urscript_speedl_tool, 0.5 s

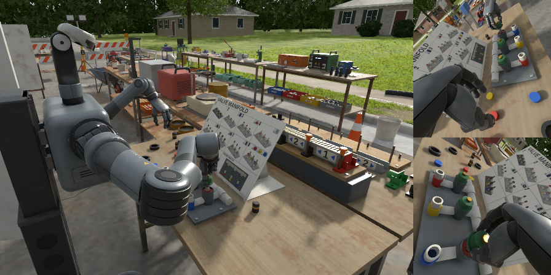R -3 537 862, 0 100 0, 9 0 100, 32, tips 17 22 124, 26 70 125, 6 71 124, -13 42 57. L -239 462 1270, 0 100 0, -85 0 52, 45, tips 17 -16 124, 26 -77 125, 6 -78 125, -13 -40 67. Base. Camera 665, 0 39 92, 100 0 0

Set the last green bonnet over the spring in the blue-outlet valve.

speedl(in_tool([0.000, 0.002, 0.031, 0.00, 0.00, 0.00]), a=5) # right
rq_move(209) # right
set_thumb([-0.002, 0.000, 0.000]) # right
set_index([0.000, 0.000, 0.000]) # right
set_middle([0.000, 0.000, 0.000]) # right
set_ring([0.000, 0.002, 0.000]) # right
speedl(in_tool([0.000, 0.001, 0.000, 0.00, 0.00, 0.00]), a=5) # left
rq_move(134) # left
set_thumb([0.000, 0.000, 0.000]) # left
set_index([0.000, 0.000, 0.000]) # left
set_middle([0.000, 0.000, 0.000]) # left
set_ring([0.000, 0.000, 0.000]) # left
set_base([0.000, 0.000, 0.000])
